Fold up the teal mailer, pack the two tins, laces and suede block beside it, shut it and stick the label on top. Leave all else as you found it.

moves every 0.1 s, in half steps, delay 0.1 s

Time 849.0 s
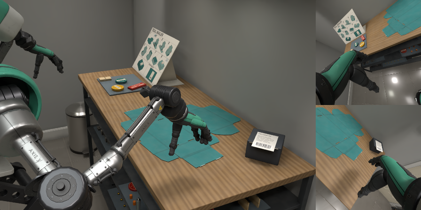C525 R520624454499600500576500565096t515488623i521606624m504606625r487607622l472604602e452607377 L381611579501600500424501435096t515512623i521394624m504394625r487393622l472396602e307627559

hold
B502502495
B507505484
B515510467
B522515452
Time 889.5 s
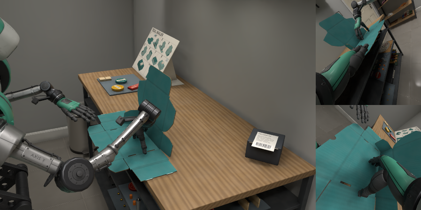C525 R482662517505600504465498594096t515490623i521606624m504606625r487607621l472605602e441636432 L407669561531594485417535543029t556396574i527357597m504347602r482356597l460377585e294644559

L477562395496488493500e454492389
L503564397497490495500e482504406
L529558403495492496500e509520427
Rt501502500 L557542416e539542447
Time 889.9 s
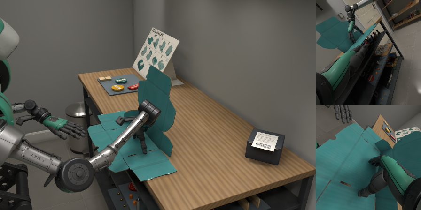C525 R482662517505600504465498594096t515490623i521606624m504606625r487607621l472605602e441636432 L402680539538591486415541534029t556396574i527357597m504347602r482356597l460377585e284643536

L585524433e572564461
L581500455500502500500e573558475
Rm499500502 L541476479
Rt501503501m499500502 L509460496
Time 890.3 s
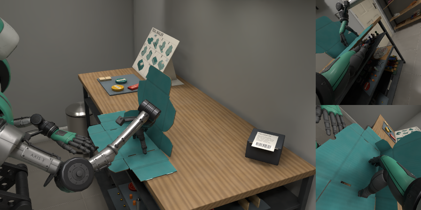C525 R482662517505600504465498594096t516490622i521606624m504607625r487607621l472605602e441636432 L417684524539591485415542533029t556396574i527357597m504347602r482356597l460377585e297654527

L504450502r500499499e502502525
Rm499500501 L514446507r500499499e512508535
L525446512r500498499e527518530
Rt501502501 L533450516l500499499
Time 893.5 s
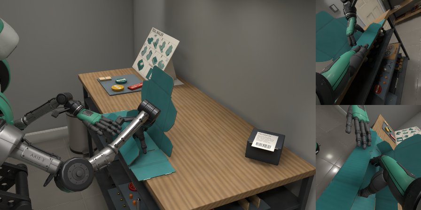C525 R482662517506600504465498594096t515491623i521606624m505607625r487607621l472605602e441636432 L438668535529595491412530536030t556396574i527357597m505346601r482352591l460378586e329664543

Lm499503503r494507509l499498498
Lr494508509
Rt503501500 Lm499504504r494508509
Lr494510511l500499499
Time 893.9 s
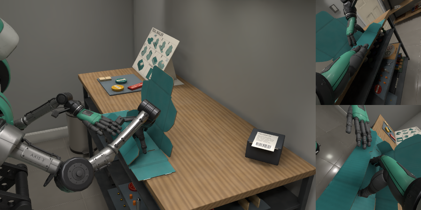C525 R482662517506600504465498594096t515490623i521606624m505607625r487607621l472605602e441636432 L438668535529595491412530536030t556396574i527357597m505346601r482352592l460376585e329664543

Rt503502501m500493502 L504516507r495510511
Rt503501501m499492502 Lm499502503r495510511
L504516507
hold
Lr495508509
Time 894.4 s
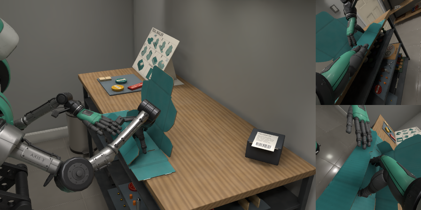C525 R482662517506600505465498594096t515490623i521606624m504607625r487607621l472605602e441636432 L439668535529595491412530536029t556396574i527357597m505348603r482353594l460376584e329664543

L504518507m498502502r495508509
Rt504501500m500492501 Lm498501501r495509510
L507518507r495511511
Lr495511512
Lm498501501r496512512
Lr496512512
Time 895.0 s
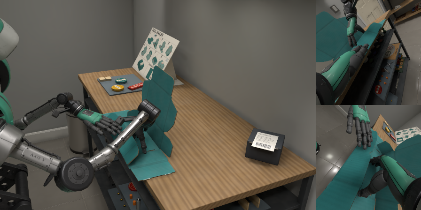C525 R482662517506600504465498594096t515490623i521606624m504607625r487607621l472605602e441636432 L439668535529595491412531536029t556396574i527357597m505348603r482353595l460376584e329664543

Lm498500500
L504518507
Rm501492502 Lm498499499r496512512
Lr496513512
hold
Lm499499499r496513513
Lr496513513
Rm501492502
Rm501492503 L497510502r496514513
L485496496498498511500
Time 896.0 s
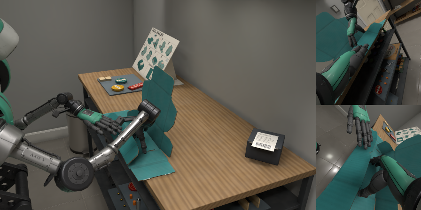C525 R482662517506600504465498594096t515490622i521606624m504607625r487607621l472605602e441636432 L439667535530595491412531536030t556396574i527357597m503346602r482354596l460376584e329665543

L473488489496498505500m501500500
L466494482494498494500
Rm500492502 L464502479491500487500r499505504
L460510476490500485500r499503501
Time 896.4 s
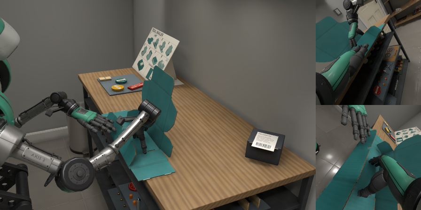C525 R482662517505600505465497594096t516490623i521606624m505606626r487607621l472605602e441636432 L432665531535593488413537534030t556396574i527357597m504346602r479367608l460376584e320663540

L458516477492500488500r499497498e427482463
Rm499492502 L459518479r503493495e437480468
Rt502502500 L453516502500502500500r504491492
L440510550503504505500r504492492
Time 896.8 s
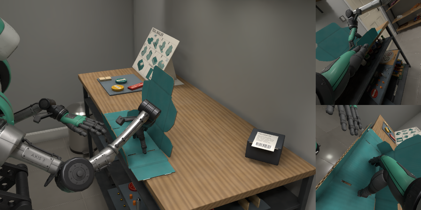C525 R482662517505600505465497594096t516490622i521606624m504606626r487607621l472605602e441636432 L425667527540590485416543532030t556396574i527357597m504346602r480363605l460376584e309661534

L433508591504510509500r501494493e451464560
Rt502503501 L445504615506518516500e478470582
Rm500492501 L456502624509522520500e503474594
Rt501503501 L463498628510524522500e519472600
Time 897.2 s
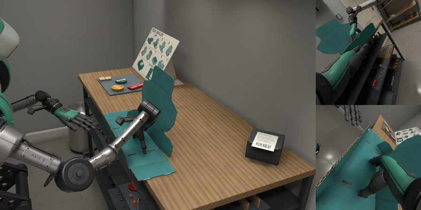C525 R482662517505600505465497593096t516490622i521606624m504606626r487607621l472605602e441636432 L412669546532594485416535542030t556396574i527357597m504346602r482356598l460376584e299654544

L471498607508520519500
Rt501503501 L487496559505512511500
hold
Rt500503500
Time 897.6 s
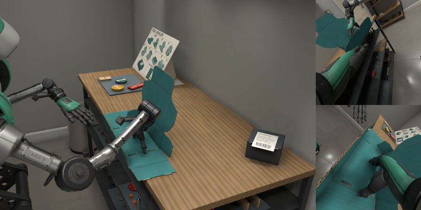C525 R482662517505600504465498594096t516490622i521606624m504606625r487607621l472605602e441636432 L406669563521597487419524553030t556396574i527357597m504346602r482356597l460376584e302649560

hold
L501502502
Rt500503501
hold
hold
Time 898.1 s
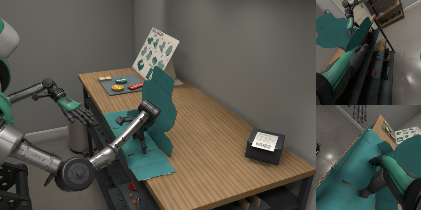C525 R482662517505600504465498594096t516490622i521606624m504606625r487607621l472605602e441636432 L406669563520597487419524553030t556396574i527357597m504346602r482356597l460376584e302649560

Rm500492503
hold
hold
Rt500502500
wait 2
Rt500503501
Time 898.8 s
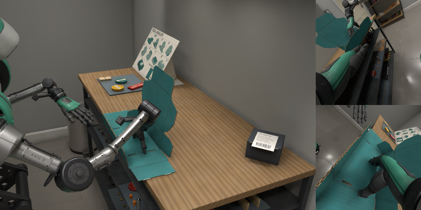C525 R482662517505600505465497594096t516490622i521606624m504606626r487607621l472605602e441636432 L406669563520597487419524553030t556396574i527357597m504346602r482356597l460376584e302649560

hold
Rm500492501
hold
Rt500502500
L521506488501508502500
L546514469503520505500
Rt500503501 L564514481503524505500
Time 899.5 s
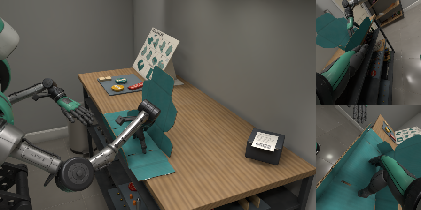C525 R482662517505600504465498594096t516490622i521606624m504606625r487607621l472605602e441636432 L407669562520597487420524554030t556396574i527357597m504346602r482356597l460376584e303649561

Rm500492502 L569506516502516503500
L569498552500512500500
L569494577501512497500l500501501e587494543
L575492572508512490500l500501501e581496530
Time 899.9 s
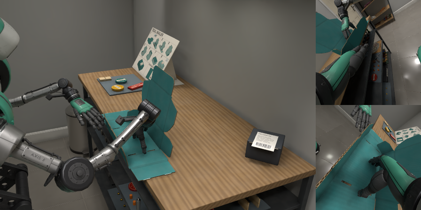C525 R482662517505600504465498594096t516490622i521606624m504606625r487607621l472605602e441636432 L420671564515598487427520565030t556396574i527357597m504346602r482356597l460376584e319649572

Rt500502500 L581492549522510478500r499501501l500500499
L587490518531508472500r499499500l500501500
L593486495535508469500
Rm500493503 L595482480537514473500
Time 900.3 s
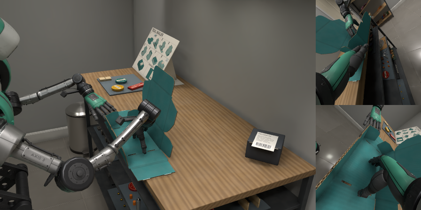C525 R482662517505600504465498594096t516490622i521606624m504606625r487607621l472605602e441636432 L437669575527596497436520574029t556396574i527357597m505347603r482356598l460377584e333648577

L593478466539524476500m499499499
L585480450534530479500r500501500
Rm501493502 L573488434525530483500i500499499r500499499
L551498437515528490500
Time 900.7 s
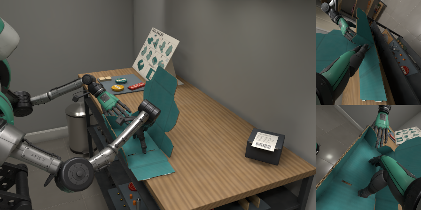C525 R482662517505600505465497594096t516490622i521606624m504606626r487607621l472605602e441636432 L456664569545588516451509587029t556396574i527357598m504346602r482356598l460378585e347648577

L525504452507524496500r500499499
L505506472501516497500r500500499l500499499
Rt499502500 L498506487499510498500l500500501
L500506493r500501500l500500501
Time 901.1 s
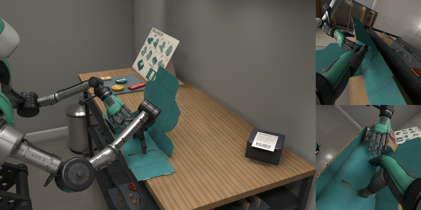C525 R482662517505600505465497594096t516490622i521606624m504606626r487607621l472605602e441636432 L463663559552585514466505594030t555396575i527356597m504346602r482355597l460378585e354648575

Lr500501501l500500501
L502500499
L501496502t501500499
Rm501492501 L502482511501494502500l500500499
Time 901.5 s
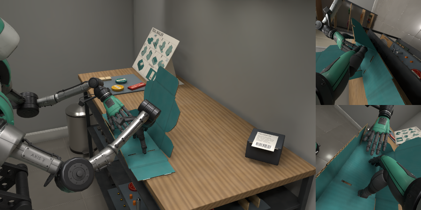C525 R482662517505600505465497594096t516490622i521606624m504607626r487607621l472605602e441636432 L463664557552584513468506595030t555396575i527356597m504346602r482355597l460377585e354648574

L501464523501486502500l500501500
L481456547493476504500t500499500e485494513
L450458572485468510500
L425480575472466516500t501500500l500499500
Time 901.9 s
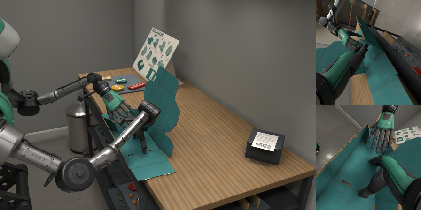C525 R482662517505600504465498594096t516490622i521606624m504607625r487607621l472605602e441636432 L461657562550585516459506591030t555396574i527356597m504346602r482355597l460378585e353647576

L417504556465468519500
Rt498502501 L414526534461476524500
L415536521463484527500t501501500l500500499
L435528522474492522500
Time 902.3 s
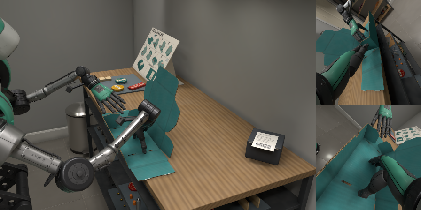C525 R482662517505600504465498594096t516490622i521606624m504606625r487607621l472605602e441636432 L444657574535593505439519577030t556396574i527356597m504346602r482356597l460377585e339647579

L467510530t499500500l500499498
Rm501493502 L491500526l500499499
L502498513499500503500
L502500503l500498498
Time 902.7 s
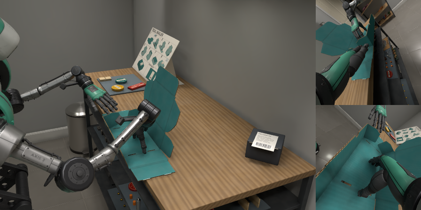C525 R482662517505600504465498594096t516490623i521606624m504606625r487607621l472605602e441636432 L434660579527596495435522573030t556396574i527356597m504346602r482356597l460378587e333646579

Rm501493503 L503502501l500498498
hold
Ll499499499
hold
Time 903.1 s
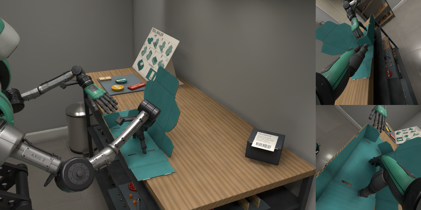C525 R482662517505600505465498594096t516490623i521606624m504606625r487607621l472605602e441636432 L434660579526597495435521573030t555396574i527356597m504346602r482356597l460376584e333646580

hold
Rt498502500
Rm501493501
hold
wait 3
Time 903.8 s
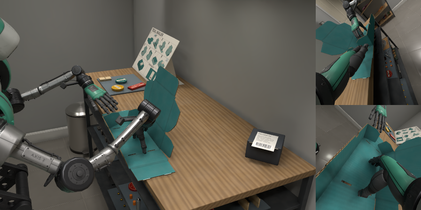C525 R482662517505600504465498594096t516490623i521606624m504606625r487607621l472605602e441636432 L434660579526597495435521573030t555396574i527356597m504346602r482356597l460376584e333646580

Rm501493502
Rt498503501
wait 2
Rt498502500
L505508511495496503500
L513522534482484510500
L534530547477482513500
L569526545482490510500
